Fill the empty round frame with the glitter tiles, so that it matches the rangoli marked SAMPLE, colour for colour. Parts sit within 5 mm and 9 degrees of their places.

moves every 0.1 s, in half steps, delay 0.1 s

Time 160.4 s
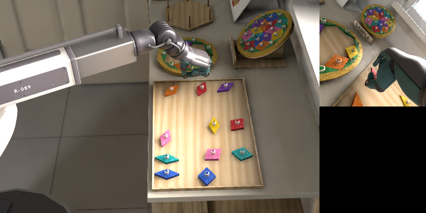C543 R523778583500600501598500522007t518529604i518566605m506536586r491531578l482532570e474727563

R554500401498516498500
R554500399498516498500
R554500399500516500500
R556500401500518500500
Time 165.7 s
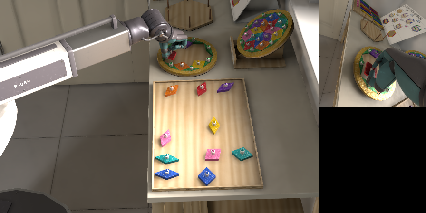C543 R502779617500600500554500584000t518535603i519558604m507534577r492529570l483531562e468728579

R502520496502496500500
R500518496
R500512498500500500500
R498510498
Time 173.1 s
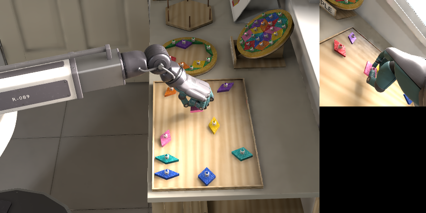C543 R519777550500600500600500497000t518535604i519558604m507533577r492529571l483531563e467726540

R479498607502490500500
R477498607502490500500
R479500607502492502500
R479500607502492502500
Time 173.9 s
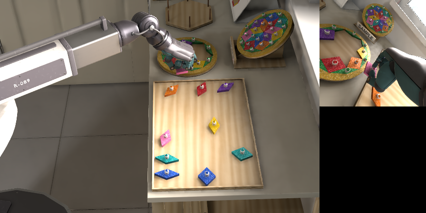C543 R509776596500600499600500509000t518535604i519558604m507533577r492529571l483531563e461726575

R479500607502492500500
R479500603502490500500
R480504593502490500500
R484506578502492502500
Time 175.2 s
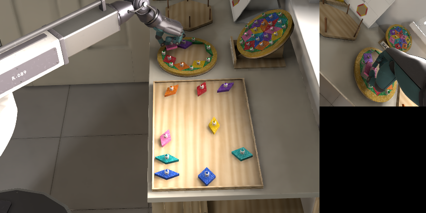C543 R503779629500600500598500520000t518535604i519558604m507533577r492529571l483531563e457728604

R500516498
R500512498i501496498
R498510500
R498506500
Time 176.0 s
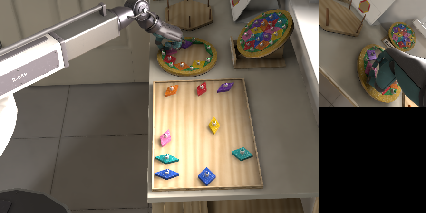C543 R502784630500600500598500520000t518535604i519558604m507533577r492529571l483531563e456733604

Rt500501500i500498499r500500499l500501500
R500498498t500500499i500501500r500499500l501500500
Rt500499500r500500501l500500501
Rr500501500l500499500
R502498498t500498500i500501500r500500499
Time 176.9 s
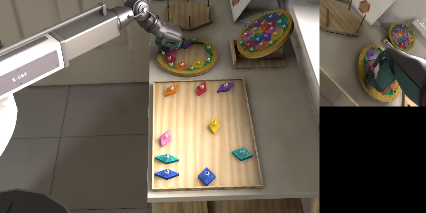C543 R502784630500600500598500520002t518531604i519563605m507533577r492529571l483530563e456732604

R502492500m500501503l500501504
R502478498m500501503r500501503l500502504
R502470494500498500500m500501503r500501503l500501502
R506470484500494500500m500501503l500501502
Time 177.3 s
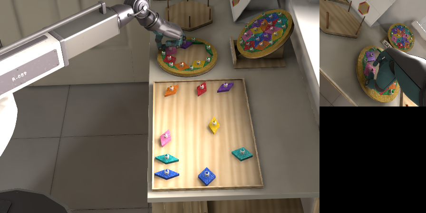C543 R502781630500600500598500520006t518529604i518566605m507535581r492531576l482532567e456731604

R513480468500490502500m500501503l500500502
R523492445500486500500m500501503l500500503
R532498423500482500500m500501503l500500502
R538500405500480500500
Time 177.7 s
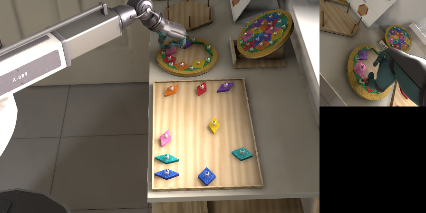C543 R505778621500600500596500529007t518529604i518566605m507536585r491532578l482532570e459727597

R543498393502480500500
R543500389502482500500
R543500389500482500500
R543500389498480500500
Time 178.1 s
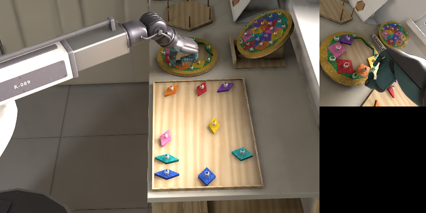C543 R514778600500600500591500542007t518529604i518566605m507536586r491532578l482532570e467727576

R543500389500480500500
R543500389500482500500
R545500389500482500500
R543498391500480500500
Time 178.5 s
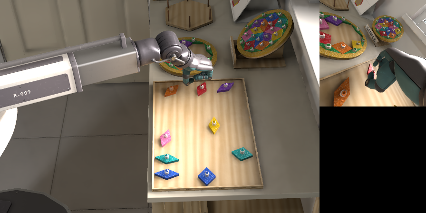C543 R522778577500600500584500554007t518529604i518566605m507536586r491532578l482532570e476727554

R543500389498480500500
R543500389498480500500
R543500389500482500500
R543500389500482500500
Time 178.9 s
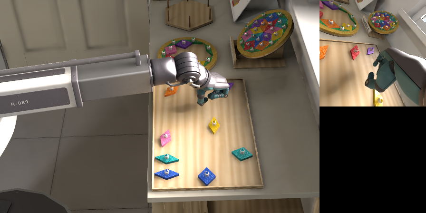C543 R531778554500600500575500566007t518529604i518566605m507536586r491532578l482532570e487727532

R543500389500480500500
R543500391500480500500
R543500391498482500500
R543500391498482500500
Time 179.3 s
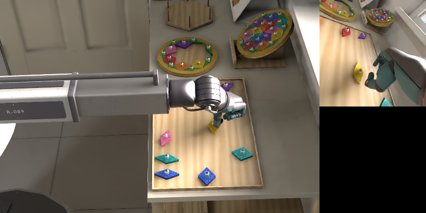C543 R540778531500600501565499576007t518529604i518566605m507536586r491532578l482532570e499727511

R541502397500482500500
R536508407500480500500
R526512429500482500500
R517512452500488502500
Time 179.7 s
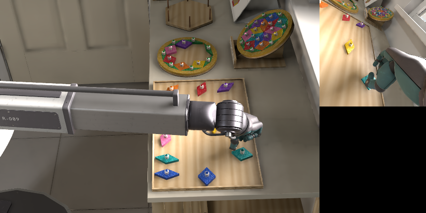C543 R548779510500600500553499585007t518529604i518566605m507536586r491532578l482532570e510728491

R509508474498492502500
hold
hold
hold
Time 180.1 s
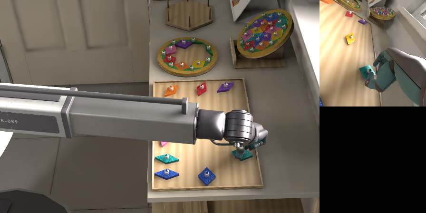C543 R550781506499600500549500587007t518529604i518566605m507536586r491532578l482532570e515729484

hold
hold
hold
R500500500
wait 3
R500512498t500503500i500496499
R500522496t500505500i501495499
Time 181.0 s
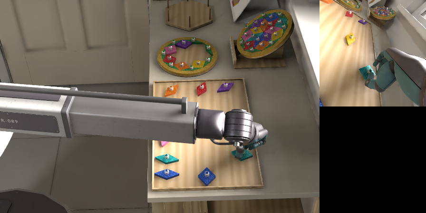C543 R550781506499600500549501587007t518529604i518566605m507536586r491532578l482532570e515729485

R500520496
R500512498i501495499
R500506500t500502500i500495499
Ri500495499
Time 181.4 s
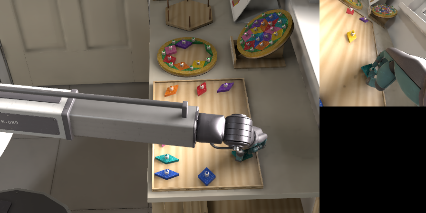C543 R549784506499600500549501587000t518534604i519561604m507536586r491532578l482532570e515733484

Ri499500500
R500500498t500501499i500498499m500500499r500499498l500500499
Rm500498496r500499496l501500497
Rt500502499i501496498l501499496
R500498498t500502499m500498496r500499496l501499496
R500486498m500498496r500499496l501499497
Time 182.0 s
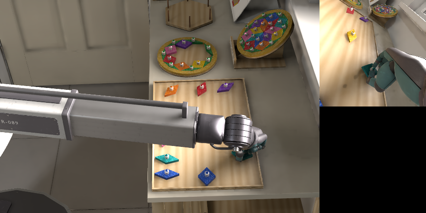C543 R549785506499600500549501587000t518535604i519558604m507535583r492531576l482532567e515733485

R500472500t500502499m500499496r500499496l501500497
R498464508500506498500r500499496
R496466520502512498500
R493476540502522500500m500500498r500500497
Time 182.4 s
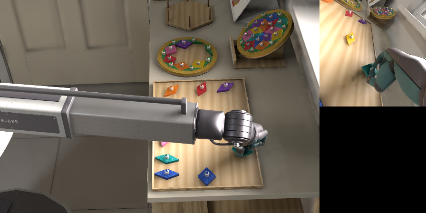C543 R549780506500600500550500586000t518536604i519558604m507533579r492530572l483531563e514729485

R490484562500530502500
R484490586500534500500
R482496600500534500500
R481500607500534500500
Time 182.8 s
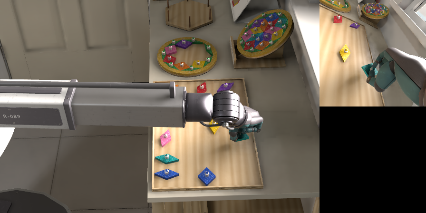C543 R547776519500600500566500575000t518536604i519558604m507533577r492530570l483531562e507726499

R481500609500534498500
R481498609500534498500
R481498609502534500500
R483500610502534500500
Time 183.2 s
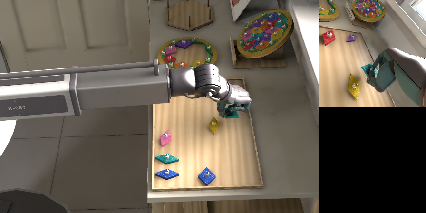C543 R544776542500600500583500556000t518536604i519558604m507533577r492530570l483531562e498726522

R483500608500534500500
R481498609500536500500
R481498609500536500500
R481500609502534498500
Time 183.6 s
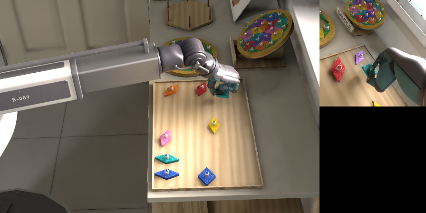C543 R540776565499600500594501533000t518536604i519558604m507533577r492530570l483531562e491726547

R483500608502534498500
R481498609500534500500
R481498609500534500500
R483498608502534500500
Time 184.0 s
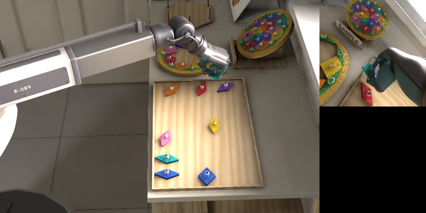C543 R536776588500600500600500509000t518536604i519558604m507533577r492530570l483531562e486726573

R483500606502534500500
R484504596500534500500
R486508580500532500500
R491508554500526500500
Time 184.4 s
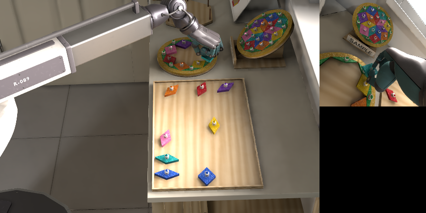C543 R532777611500600500599500484000t518536604i519558604m507533577r492530570l483531562e483726598

R495508534500520500500
R498504516
R500500504500504502500
hold
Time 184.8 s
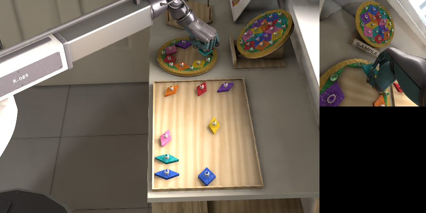C543 R531778620501600500595499469000t518536604i519558604m507533577r492530570l483531562e483727610

hold
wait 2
R502500496
hold
R502500496
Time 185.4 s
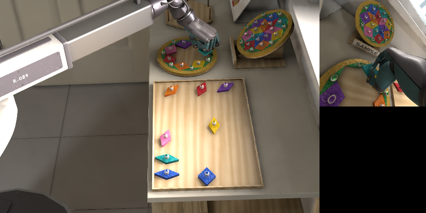C543 R531778619500600500595500469000t518536604i519558604m507533577r492530570l483531562e483727610

hold
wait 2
R500510498502500500500
R500520500
R500522500
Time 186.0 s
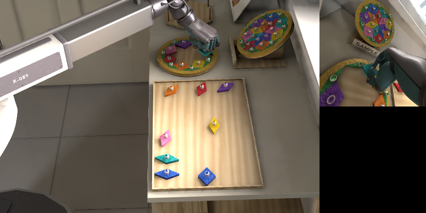C543 R531779619500600500595500469000t518536604i519558604m507533577r492530570l483531562e483728610

R502518500
R502514498
R504510496
R506506496
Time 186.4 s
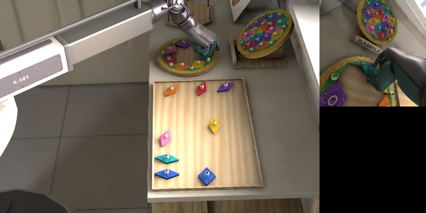C543 R531783619500600500595500469000t518536604i519558604m507533577r492530570l483531562e483732610

R506504498
hold
R502500498
hold
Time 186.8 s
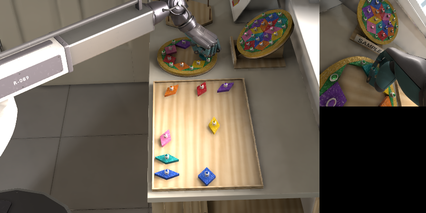C543 R532784619500600500595500469000t518536604i519558604m507533577r492530570l483531562e484732610

hold
R502498498t500501499i500498499r500500499
Rt500501500i500501500r500500501
Rt500499500r499500500
Rr500500499
Rt500498500i500501500r500500499
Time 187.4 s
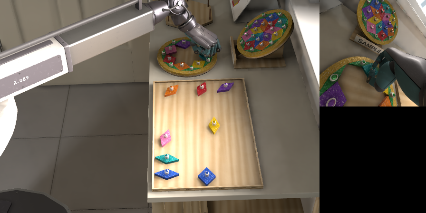C543 R532784619500600500595500469000t518535604i519560604m507533577r492530571l483531563e484732610

Rt500498500
Rt500494501i499505501m500500501
R500496498t499492500i499506501m500501505r500501503l500500502
R500484498t500496500m500501503l499501504
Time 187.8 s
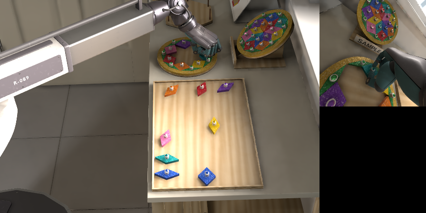C543 R532784619500600500595500469002t518531605i519562605m507533578r492530571l483531563e484732610

R500472496t500500499m500501503r500500504l499501504
R500470488m499501503r499501503l499501504
R499476476r499501503
R499486454500498500500m500501503l500501504
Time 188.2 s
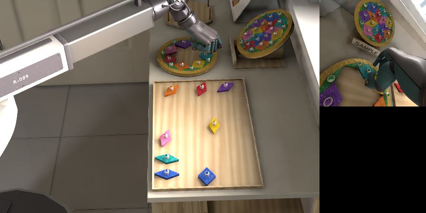C543 R532779618500600500595500469006t518529604i518566605m506535582r492531576l482532567e484728609

R496494432m500501503r500500502l500501502
R494498406500498500500m500501503
R493500388500498500500l501500501
R493500382500496500500
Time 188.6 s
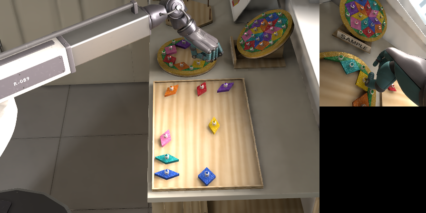C543 R531778602500600500595500470007t518529604i518566605m506536586r491531578l482533570e482727596

R493500382
R493500380500498500500l500500501
R493500380500498500500
R493500382498498500500
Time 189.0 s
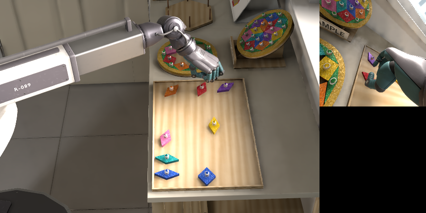C543 R529778577500600501596500472007t518529604i518566605m506536586r491531579l482532570e479727574

R493500382498498500500
R493500382
R493500382500498500500
R493500380500496500500
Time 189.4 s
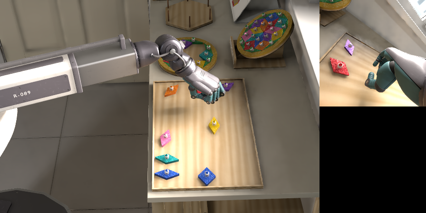C543 R527778553500600501597500474007t518529604i518566605m506536586r491531579l482532570e476727552

R493500380
R493500382498498500500
R493500382498498500500
R493500382
